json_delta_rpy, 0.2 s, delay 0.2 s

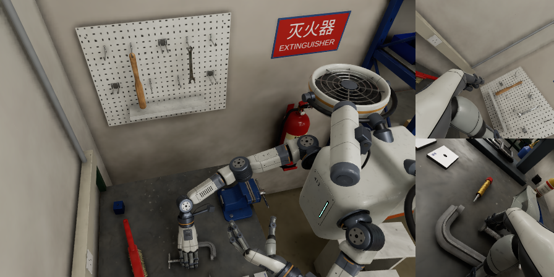R 557 -28 13, -1 3 -100, 11 99 3, 96, tips 15 -10 124, 21 103 125, 4 104 125, -12 105 122, -28 104 103. L 397 102 431, -11 -98 17, -99 12 3, 96, tips 15 12 123, 21 -106 124, 4 -106 125, -13 -107 122, -28 -104 102. Camera 609 445 1168, -16 -68 -72, -97 23 0

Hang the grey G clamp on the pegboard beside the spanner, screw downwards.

{"right": {"grip": 0.90, "thumb": {"thumb_x": -0.3, "thumb_y": 7.5, "thumb_z": 0.3}, "index": {"index_x": 0.0, "index_y": -4.4, "index_z": 0.2}, "middle": {"middle_x": 0.1, "middle_y": -4.7, "middle_z": -0.1}, "ring": {"ring_x": 0.1, "ring_y": -3.5, "ring_z": 0.0}, "little": {"little_x": 0.0, "little_y": -3.0, "little_z": 2.0}}}
